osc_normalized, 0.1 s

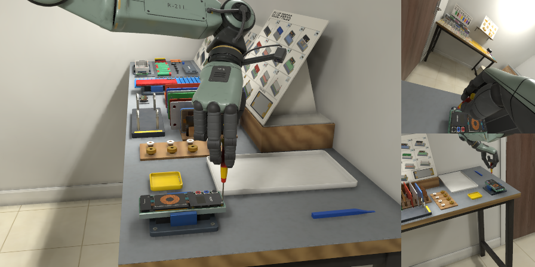R 629 -238 134, -8 -7 -99, -72 -69 10, 1, tips 21 45 149, 32 67 150, 8 63 149, -14 50 71. Base. Camera 245 -787 425, 49 80 -35, 85 -52 0

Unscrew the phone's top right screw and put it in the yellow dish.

[0.001, -0.003, -0.003, 0.000, 0.000, 0.000, 1.00, 0.000, 0.000, 0.000, 0.000, 0.000, 0.000, 0.000, 0.000, 0.000, 0.000, 0.000, 0.000, 0.000, 0.000, 0.000]
